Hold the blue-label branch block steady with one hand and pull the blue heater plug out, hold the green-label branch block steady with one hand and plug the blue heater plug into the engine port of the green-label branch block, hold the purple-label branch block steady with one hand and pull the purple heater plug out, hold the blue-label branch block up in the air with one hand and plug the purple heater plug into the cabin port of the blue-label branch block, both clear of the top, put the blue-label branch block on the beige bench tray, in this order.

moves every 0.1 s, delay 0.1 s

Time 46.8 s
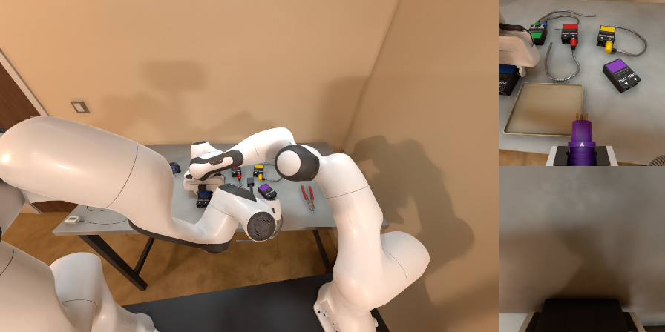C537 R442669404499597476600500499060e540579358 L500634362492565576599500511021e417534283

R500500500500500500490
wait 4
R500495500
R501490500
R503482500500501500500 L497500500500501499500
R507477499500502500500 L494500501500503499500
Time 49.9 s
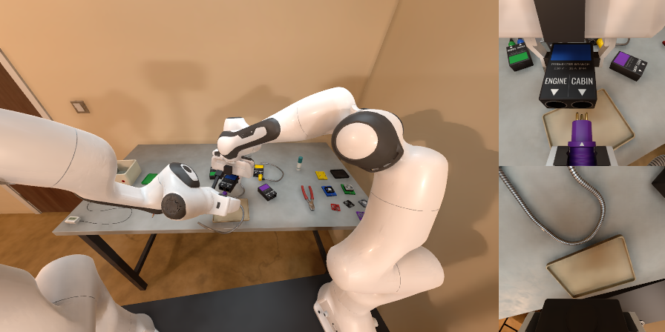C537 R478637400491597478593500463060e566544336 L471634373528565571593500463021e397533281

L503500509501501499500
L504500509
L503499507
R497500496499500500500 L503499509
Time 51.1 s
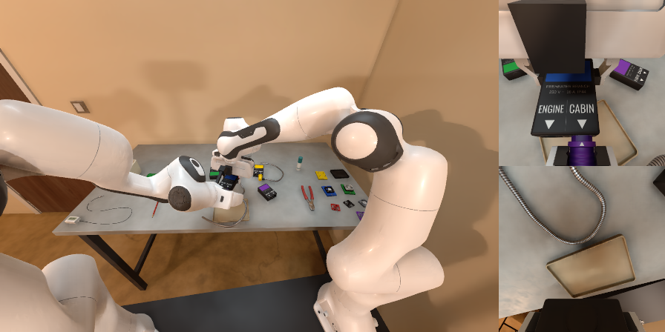C537 R478637400491597478593500464060e566544336 L474634380530564571593499462021e405534286

R500500500500500500500 L499500498500500500500
hold
hold
hold
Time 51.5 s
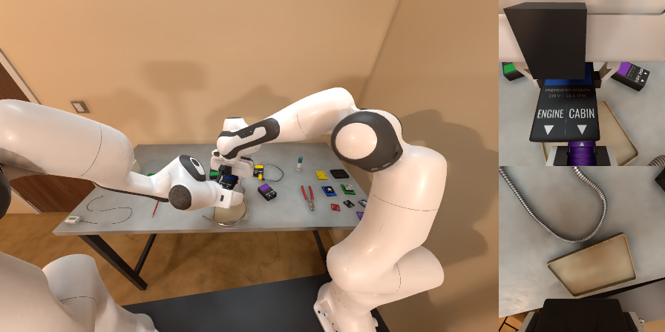C537 R477637399491597477593500463060e566544336 L474634380530564571593499462021e404534286

hold
hold
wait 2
R502499503 L500500497
R503499505 L499501495
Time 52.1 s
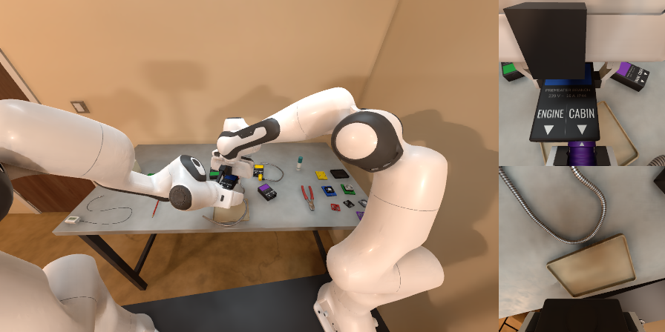C537 R477637399491597477593500463060e566544336 L474634381530564571593499462021e404534286

hold
hold
R502499504 L500500497
R501499502 L500500498
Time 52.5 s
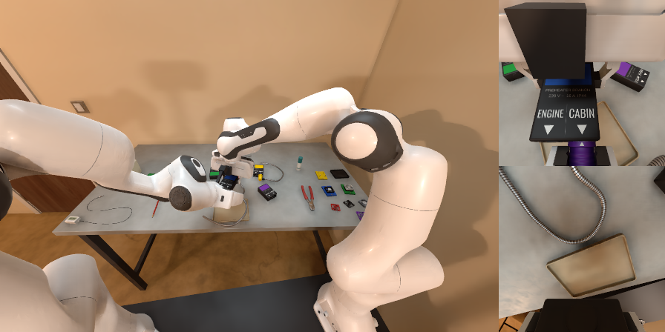C537 R477637400491597477593500463060e566545336 L474634381530564571593499462021e404534286

hold
L499500498
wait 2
L500500499499500500516
hold
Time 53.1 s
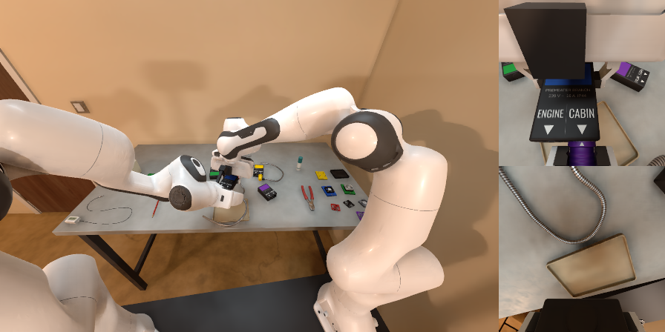C537 R477637400491597477593500463060e566545336 L474634381530564571593499462021e405534286

hold
hold
hold
hold
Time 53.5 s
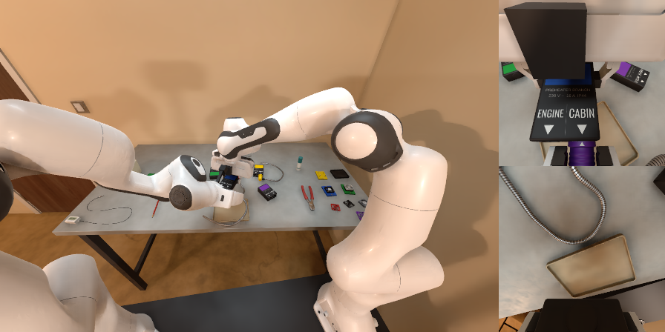C537 R478637400491597478593500463060e566544336 L474634380530564571593499462037e404534286

L500500499
L499498497
L497496495
R500499500 L495492492
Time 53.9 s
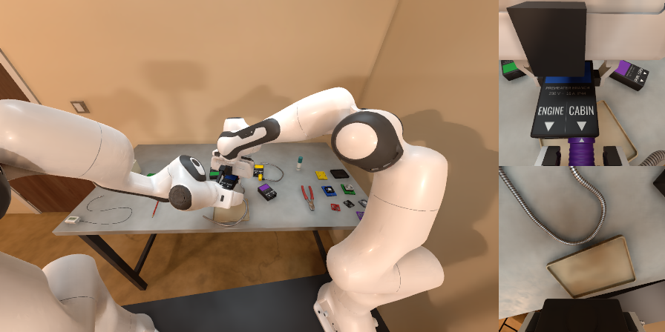C537 R477637400491597478593500463060e565544336 L473634380530565570593499462037e403533285

R501500499499502500500 L493490490
R502501497499505500500 L488488490
R503502495499509500500 L482487492
R504503493499513500500 L476488496
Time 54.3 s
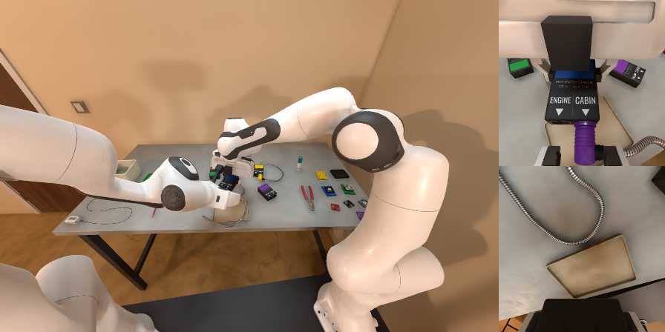C537 R478638399490597478591500458060e566543335 L469629376530565570593499462037e394533279

R505503491499517501500 L472491500
R507504489499521501500 L468493505500500500500
R508504487499523500500 L465494508
R508504487500524500500 L463496510
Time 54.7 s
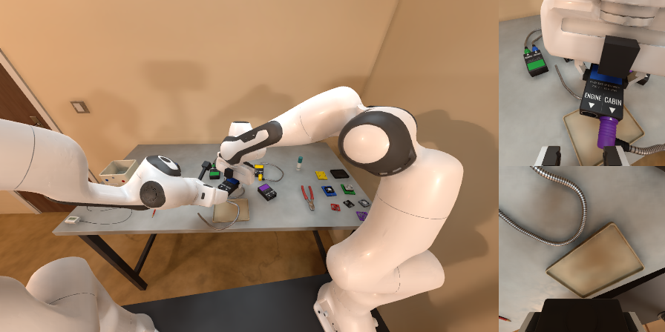C537 R481640395483597481575500434060e567540327 L456625376530564571593499462037e387534273

R507504487500524501500 L463496510
R507505487499523501500 L463496510
R507506487499523500500 L463496510
R508506487499523500500 L465496510
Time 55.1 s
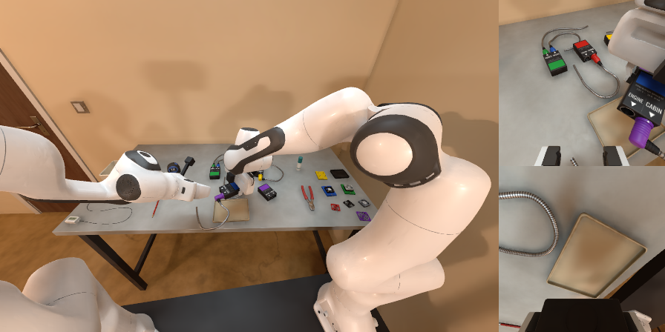C537 R484642389477597488545500411060e566536317 L440623380530564571592499462037e381535272

R508507488499521501500 L467496509
R506507490500518501500 L471497508
R504506492500514501500 L477498507
R503504494500510500500 L484499505
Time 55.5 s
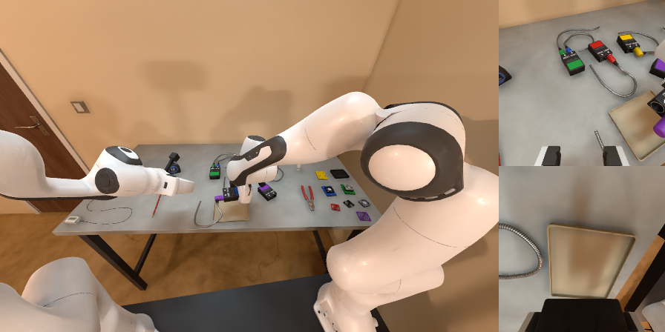C537 R487646384473596496515500401060e566535311 L426621384530564570592499462037e377537272

R503502497500507500500 L490499503
R501501498 L495499502
hold
L500501500
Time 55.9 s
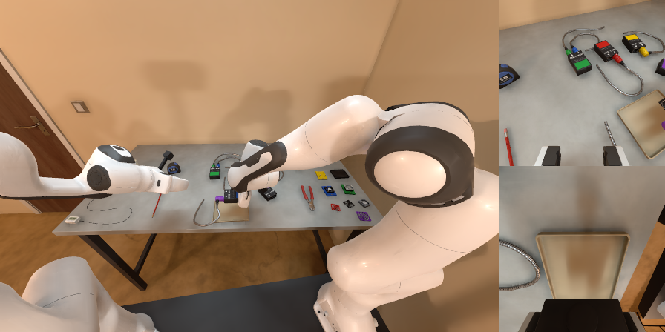C537 R488647383473596499507501400060e566535309 L422621385530564571593499462037e376537272

R500499500500500501500
L500500500
hold
hold
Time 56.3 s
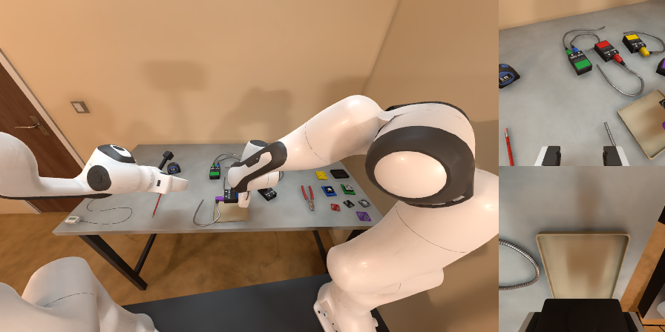C537 R488647383473596499507501400060e566535309 L422621385530564571593499462037e376537272

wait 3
R500504500499501501500
R500510500
R500519500
R500525500
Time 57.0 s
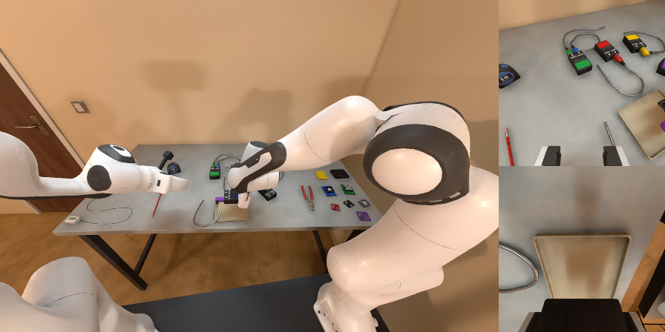C537 R488650383472596498506500400060e566536314 L422621385530564571593499462037e376537272

R500529500500501500500
R500528500
R500523500
R500517500
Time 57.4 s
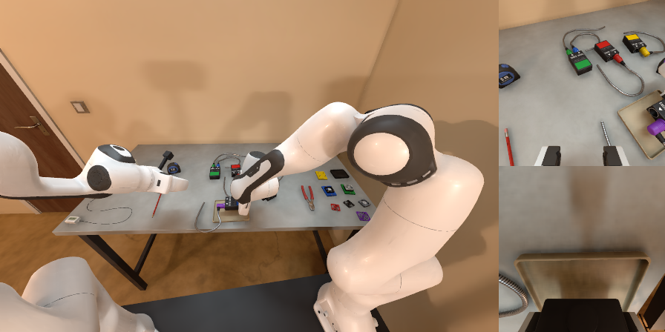C537 R488662383473596498505500400060e565539325 L422621385530564571593499462037e376537272

R500512500
R499509499
R500506500
R500504500
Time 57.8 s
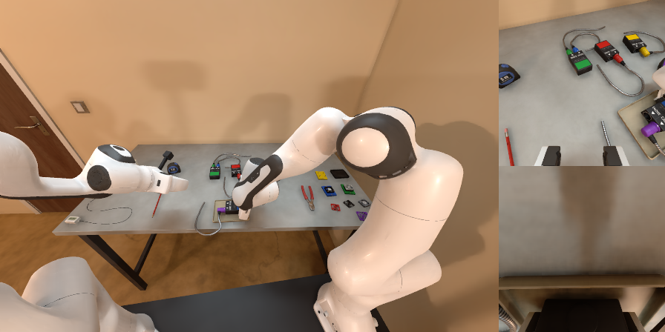C537 R488668383473596499505500400060e564541329 L422621385530564571593499462037e376537272

hold
hold
R500503499499500500513
hold
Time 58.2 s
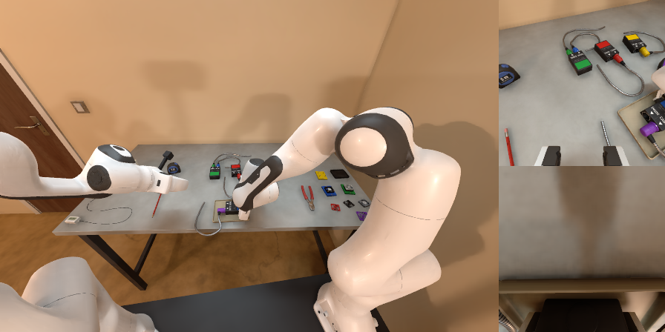C537 R488668383473596499505500400060e564541329 L422621385530564571593499462037e376537272

hold
hold
hold
R500501500500500501500
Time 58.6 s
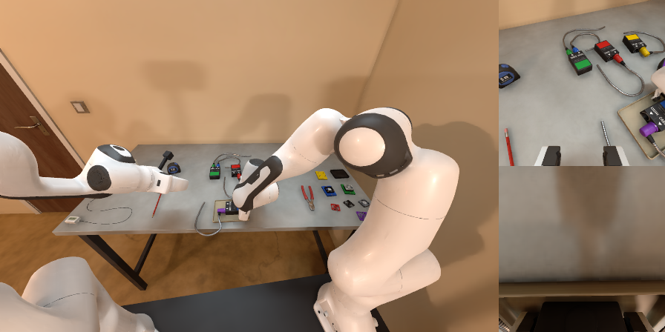C537 R488668383473596498505500400073e564542330 L422621385530564571593499462037e376537272

hold
hold
R500496500
R501491500
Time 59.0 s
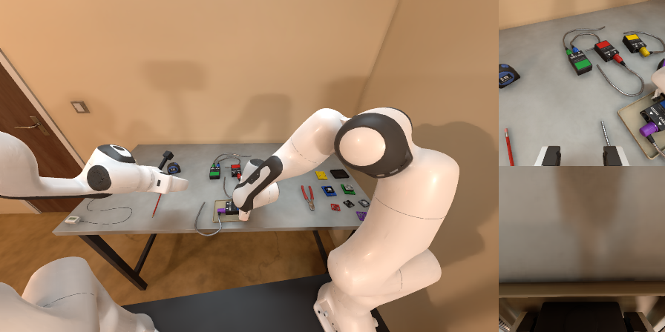C537 R488668382472596498505500400073e564541329 L422621385530564571593499462037e376537272

R502483501
R505477501
R511470502
R518465503
